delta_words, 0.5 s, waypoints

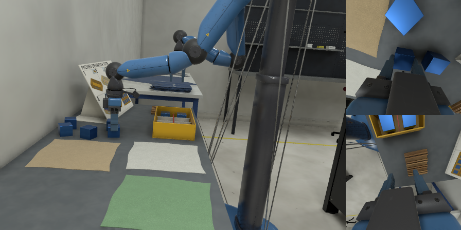R 36 191 1545, 0 100 0, -100 0 -1, 53. L -216 349 1117, 0 100 -1, -21 1 98, 48. Base. Camera 1193, 2 25 97, 100 -7 0

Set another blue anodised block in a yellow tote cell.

R right 0 L right 6 up 82 away 2 tipaway 0 close 10 B500500500
